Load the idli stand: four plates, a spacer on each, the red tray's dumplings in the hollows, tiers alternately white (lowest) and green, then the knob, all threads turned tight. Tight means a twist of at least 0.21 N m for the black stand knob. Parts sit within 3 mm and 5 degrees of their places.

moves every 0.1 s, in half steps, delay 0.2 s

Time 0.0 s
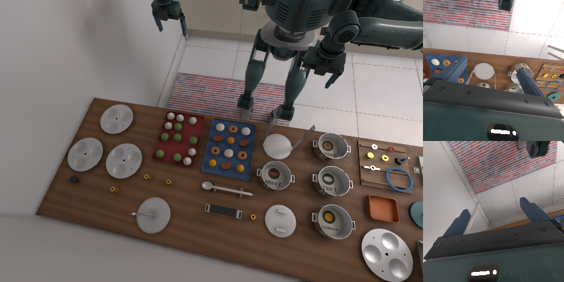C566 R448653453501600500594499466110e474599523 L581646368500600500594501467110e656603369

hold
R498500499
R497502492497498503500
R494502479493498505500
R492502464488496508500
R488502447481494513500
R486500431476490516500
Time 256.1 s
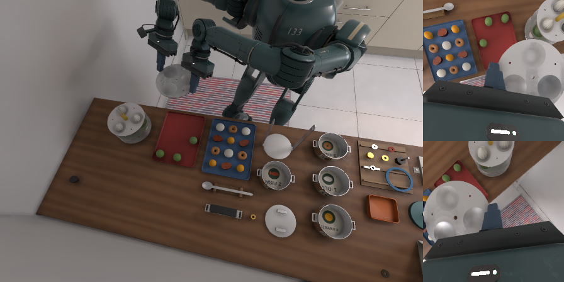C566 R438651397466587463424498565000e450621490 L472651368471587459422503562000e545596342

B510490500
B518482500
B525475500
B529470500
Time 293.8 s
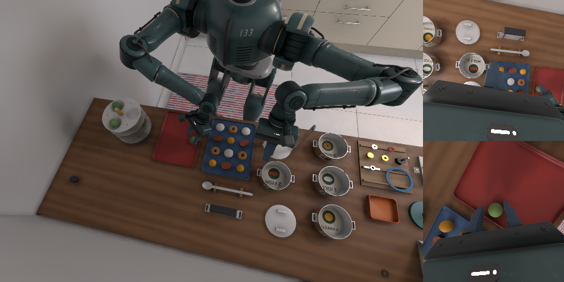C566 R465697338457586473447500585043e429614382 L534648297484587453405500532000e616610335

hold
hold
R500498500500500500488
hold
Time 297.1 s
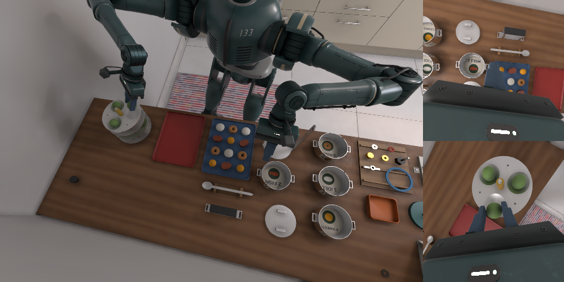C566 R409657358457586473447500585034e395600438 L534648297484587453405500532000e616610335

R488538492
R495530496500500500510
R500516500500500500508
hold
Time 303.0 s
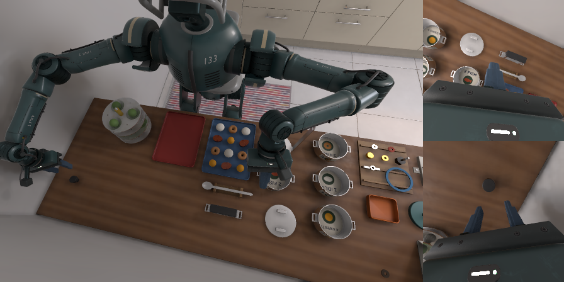C566 R333688304500600500404500471048e354620376 L530648276497587450400500506000e599610334

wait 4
R501500498
hold
hold
hold
R506510487
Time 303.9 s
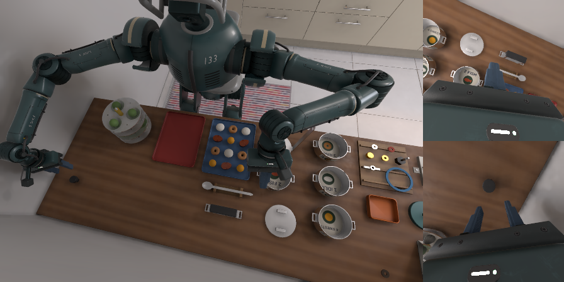C566 R333689304500600500404500471048e354620376 L530648276497587450400500506000e599610334

R512524471
R514544459
R514554459
R510552474
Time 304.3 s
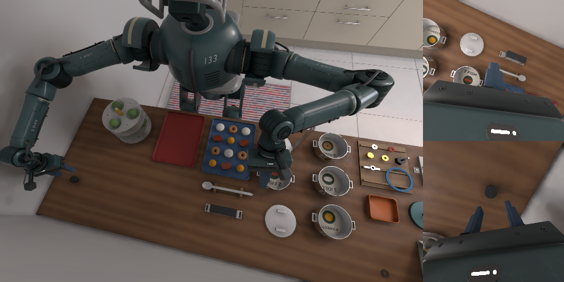C566 R334692300500600500404500471048e356621372 L530648276497587450400500506000e599610334

R504542490500500500500
R498524499
hold
hold
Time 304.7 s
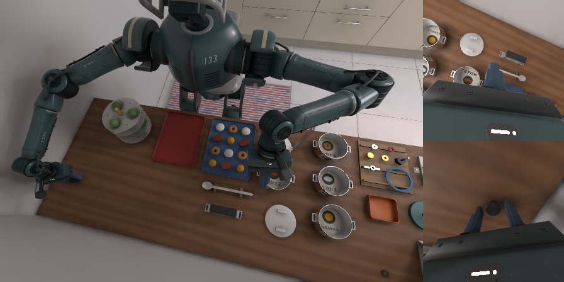C566 R336702296500600500404500471048e360627365 L530648276497587450400500506000e599610334

R499500502500500500478
R499500502
hold
hold
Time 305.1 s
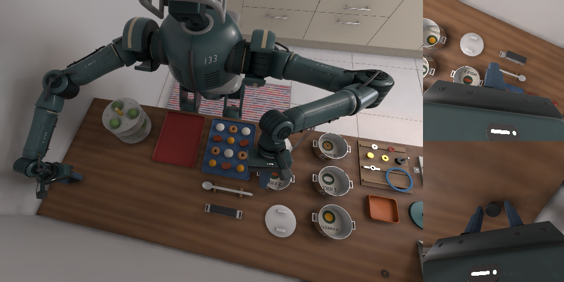C566 R336703296500600500404500471042e360627365 L530648276497587450400500506000e599610334

hold
hold
R500496500500500500493 L497500500
R500480500500500500504 L484500497500502500500
R500460500 L468500491500504500500
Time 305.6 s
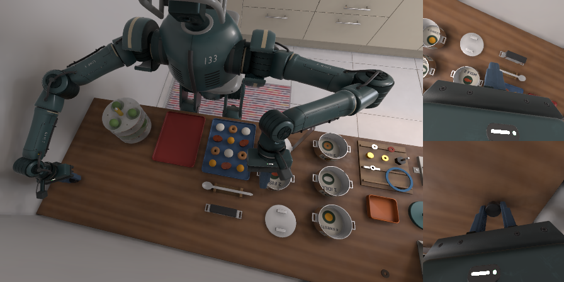C566 R336703296500600500404500471030e360627365 L530648276497587450400500506000e599610334

R500438500 L447498485500508500500
R502426501 L428498482500512500500
R500434500 L415498481500512500500
R501454498 L412498479500512500500e436474449
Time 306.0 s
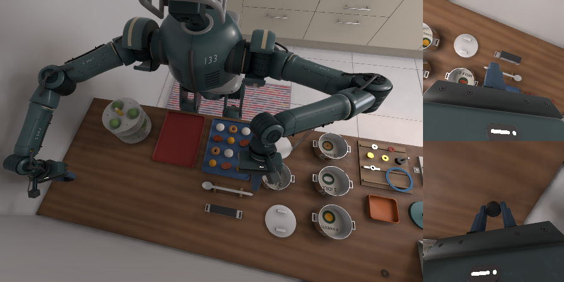C566 R336693296500600500404500471030e359624366 L521648274495587450401500510000e595608329

R500476500 L413498477500512500500e436476455
R500492500 L424498481500512500500e444482464
L442500487500510500500
L463498491499506502500
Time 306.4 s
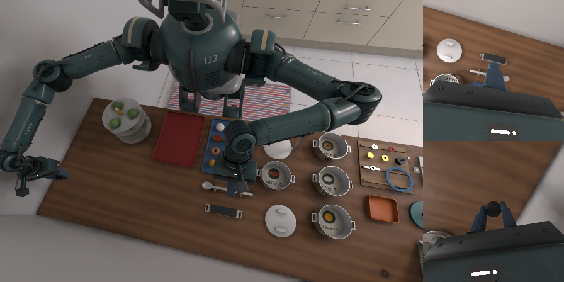C566 R336684296500600500404500471030e358619367 L503647269491587451402501519000e581603319

L483500495
hold
L500500500
hold
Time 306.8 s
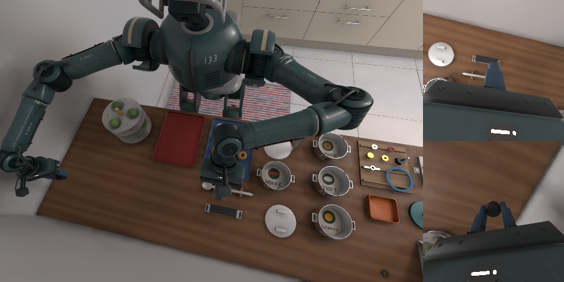C566 R336684296500600500404500471030e358619367 L496647268489587451403500523000e574602315

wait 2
B497500500
B487500500
B474501500
B461501500
B450500501
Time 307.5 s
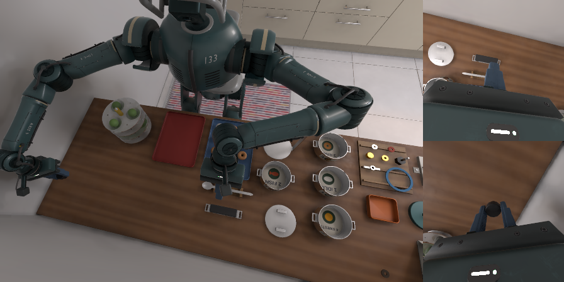C566 R336685297500600500404500471030e359620369 L496648269489587451403500523000e575602317

B443500501
L499498502 B438500501
B436501501
B436501501
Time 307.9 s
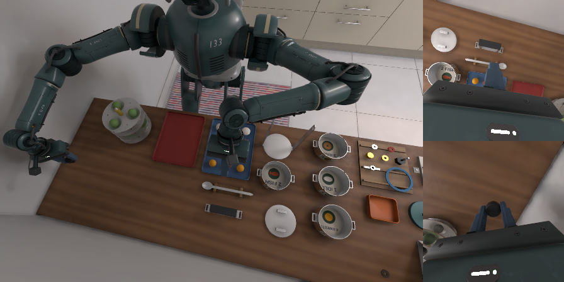C566 R341684316500600500404500471030e364620388 L501647289489587451403500523000e580602336

B441501501
B450500500
B459500500
B471500500
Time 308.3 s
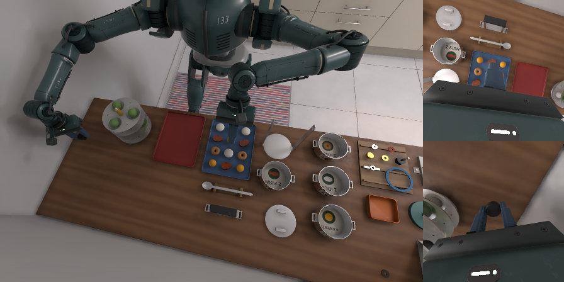C566 R348684342500600500404500471030e370619413 L508647315489586451403500522000e586602362

B484500501
hold
hold
hold
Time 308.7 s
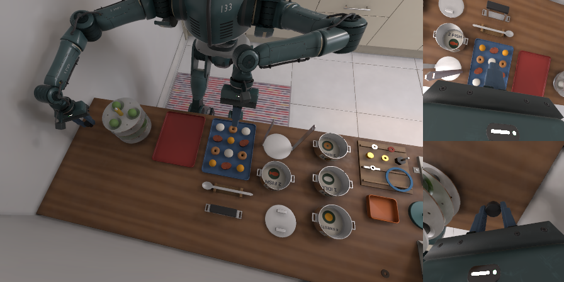C566 R351684355500600500404500471030e373619427 L511647328489586451403500522000e589602375

hold
hold
hold
hold
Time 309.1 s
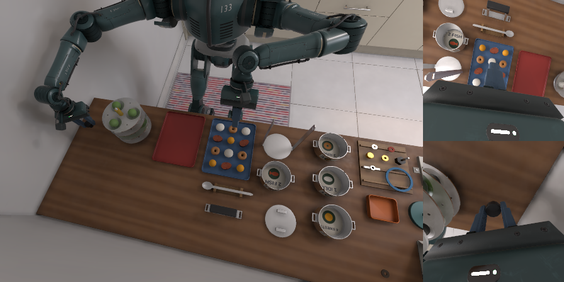C566 R351684354500600500404500471030e373620426 L511647327489586451402500522000e589602375

R507484501500494500500
R516466500500488500500
R527442502500482500500
R536426505500476500500
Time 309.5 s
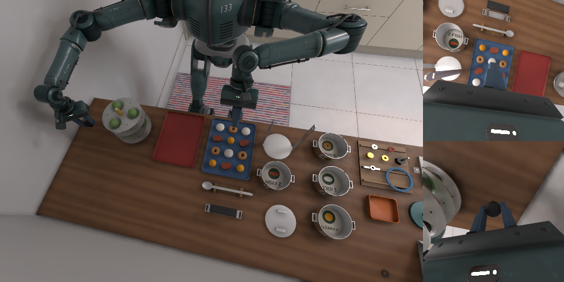C566 R352682355500600500405500468030e373619426 L511647328489587451402500522000e589602375

R543416503500470500500
R548414503501466498500
R557420505501460498500
R564432506500454500500
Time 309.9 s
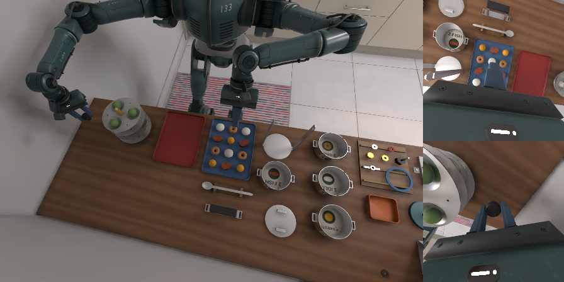C566 R360667355500600500413500451030e372613430 L511647328489586451402500522000e589602375

R567456506500452500500
R568476504500452500500
R570486505500450500500e503486503
R568482507500450500500
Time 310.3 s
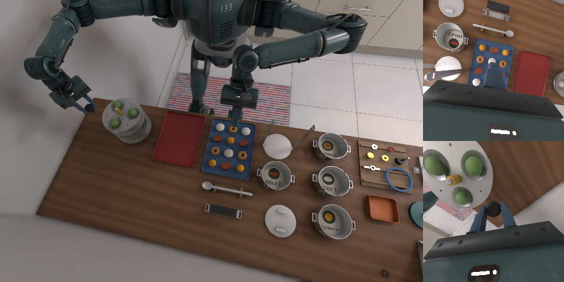C566 R373654356500600500434500425030e373608431 L511647328489586451402500522000e589602375

R567478506500452500500
R560476505500458500500
R544482504501470498500
R530488502501480498500
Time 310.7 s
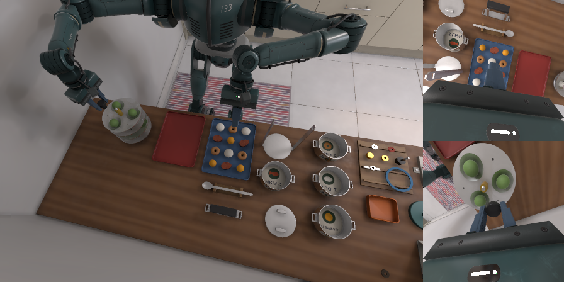C566 R387650357499600500464500407030e373605431 L511647328489587451402500522000e589602375

R516494500500490500500
R503498500500496500500
hold
hold
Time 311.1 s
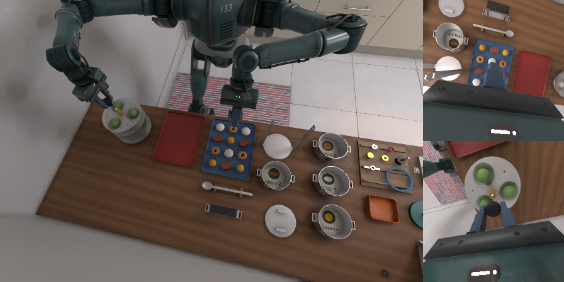C566 R393648358500600500477500403030e374604430 L511647328489586451402500522000e589602375

hold
hold
hold
R500502497
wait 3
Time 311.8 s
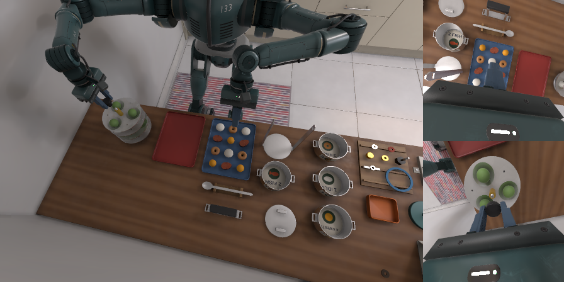C566 R392648357500600500477500403030e374604430 L511647328489586451402500522000e589602375

R510506498
R518514497
R518520497
R510522498
R503520500
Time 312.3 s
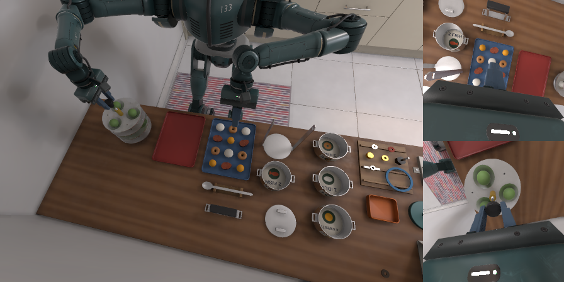C566 R394650357500600500477500403030e375604429 L511647328489587451402500522000e589602375

R500516500
R500510500
hold
hold
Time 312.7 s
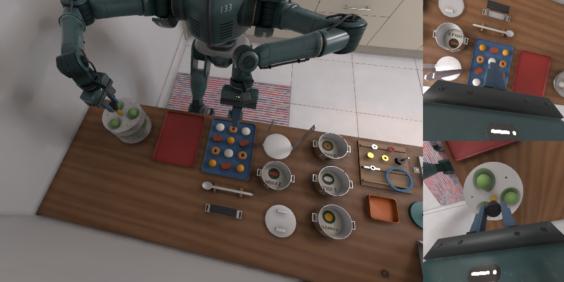C566 R396654357500600500477500403030e374606429 L511647328489586451402500522000e589602375

R500502500500544500500
R502502501501590498500e500492503
R502502501501610498500
R503502500501610498500
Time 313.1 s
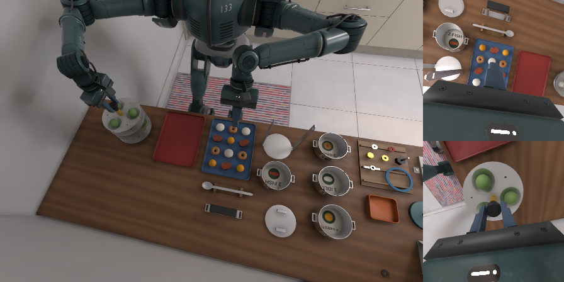C566 R395654357500600500466500406030e374606429 L511647328489586451402500522000e589602375

R503502500501610498500
R503502500500610497500e502490504
R503502500501610496500
R503502500501610496500
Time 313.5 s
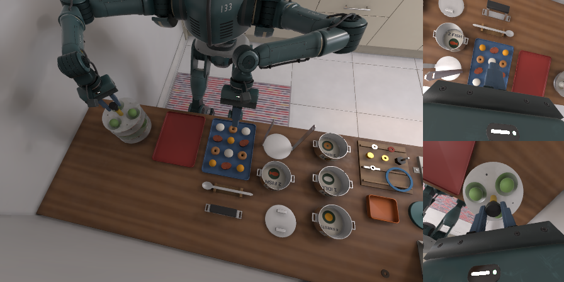C566 R396654357499600500409499458030e374604429 L511647328489586451402500522000e589601375

R501502498501612496500
R501502498501610496500e504488501
R501502498501610496500
R501500498500610497500
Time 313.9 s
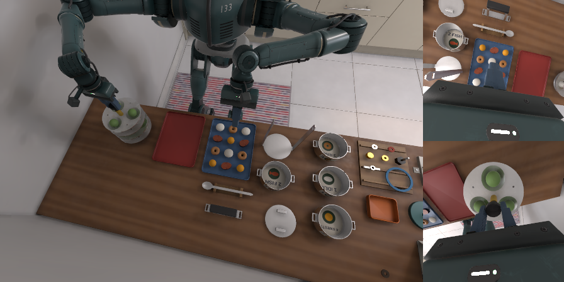C566 R396654357499600500407499536030e375603430 L511647328489586451402500522000e589602375

R501500498501610498500
R501498498501610498500
R501498498500610497500e504486501
R501496498501610498500
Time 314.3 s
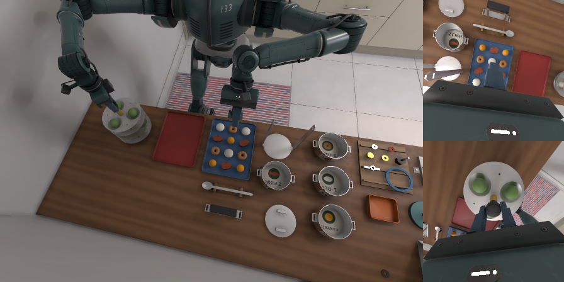C566 R396654357500600500462500592030e376600430 L511647328489586451402500522000e589602375

R501494498501610498500
R501494498501602498500
R501494498501568498500
hold
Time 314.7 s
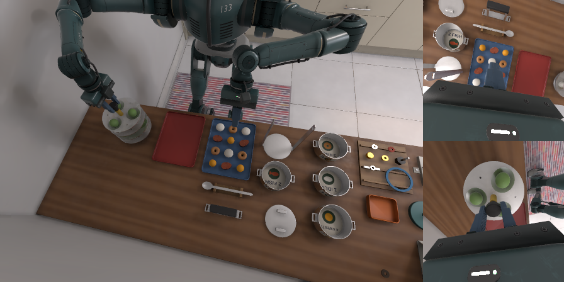C566 R396654357500600500539500592030e377598430 L511647328489586451402500522000e589602375

hold
hold
R500500500500500500500
hold
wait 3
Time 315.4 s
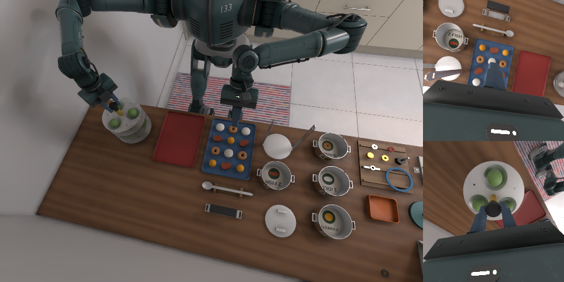C566 R396654357500600500564500576030e377597430 L511647328489586451402500522000e589602375

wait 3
R500500500500500500510
R500500500500500500507
hold
hold
R500500500500490500500
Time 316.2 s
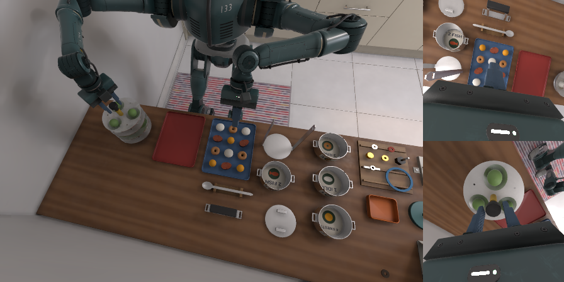C566 R396654356499600500564500577038e377597430 L511647328489587451402500522000e589602375

R500500500500450500500
R499500502500412500500
R499500502499392502500
R499500502499386502500
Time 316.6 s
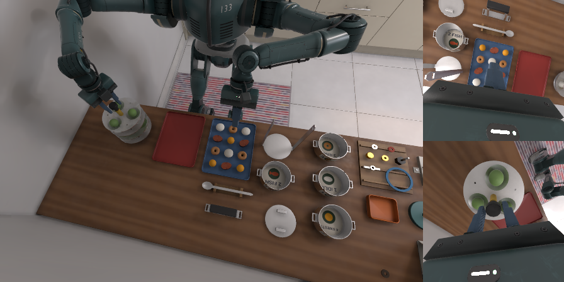C566 R396654356500600500552500585037e377598430 L511647328489586451402500522000e589602375

R500500500499386502500e498506499
R500500500499388502500
R500500500499388502500
R500500500499388502500
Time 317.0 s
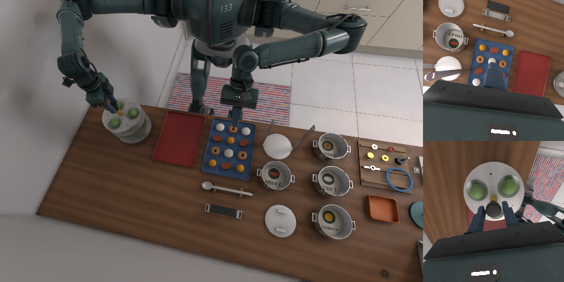C566 R396654357500600500476500597037e376601430 L511647328489587451402500522000e589602375

R498500499499386502500
R500500500499388502500e498504499
R499500502499388502500
R500500500499386502500
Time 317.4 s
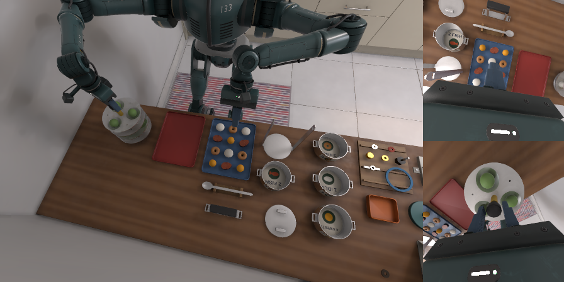C566 R396654357500600500412500548037e375603429 L511647328489586451402500522000e589602375

R500502500499388502500
R500500500499388502500
R500500500499388502500e499504502
R500500500499388502500
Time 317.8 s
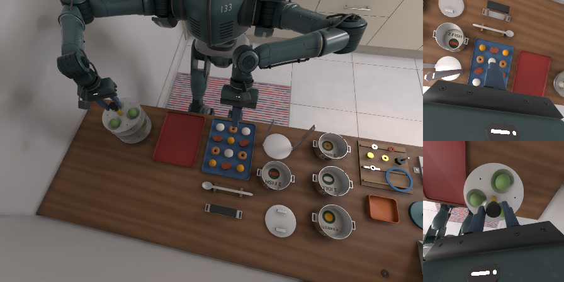C566 R396654357500600500405500469037e375605429 L511647328489586451402500522000e589602375

R500500500499386502500
R500500500499386502500
R500500500499388502500e500504497
R500500500499388502500
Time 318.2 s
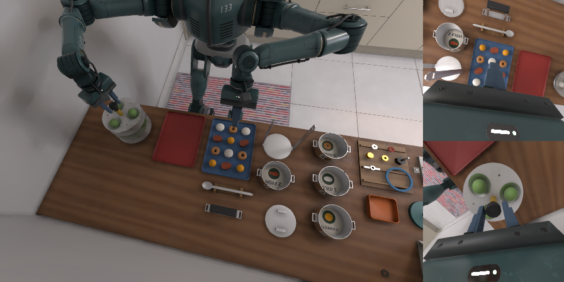C566 R396654357500600500458500409037e374606429 L511647328489587451402500522000e589602375

R500500500499388502500
R500500500499398502488
R500500500499438502500
R500500500502478501500
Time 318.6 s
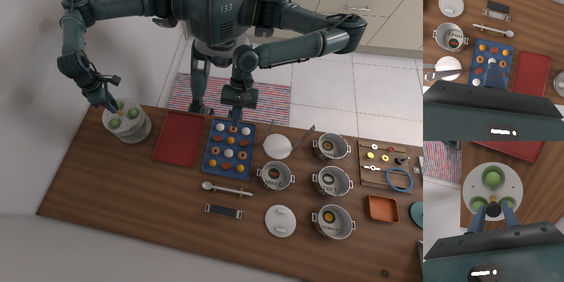C566 R396654357500600500538500407037e374608429 L511647328489586451402500522000e589602375

hold
R500500500500510500500
R500500500500550500493e500490506
R500500500501590498504
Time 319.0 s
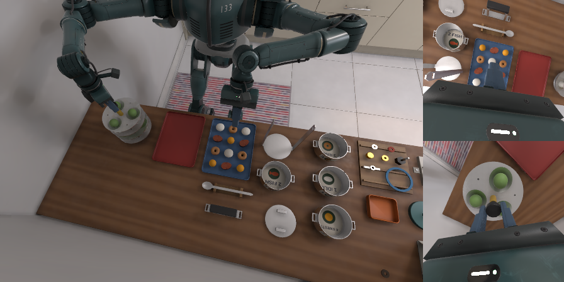C566 R396654357500600500561500421030e374608429 L511647328489586451402500522000e589602375

R500500500501610498500
R500500500501606498500
R500500500501580498500
R500500500501554498500
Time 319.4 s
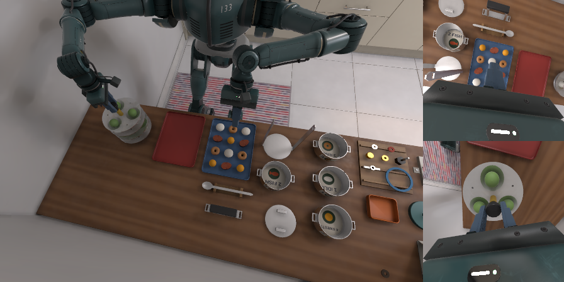C566 R396654357500600500512500401030e374607429 L511647328489586451402500522000e589602375

R500500500501540498500
R500500500501538498500e503490500
R500500500501538498500
R500500500501544498500
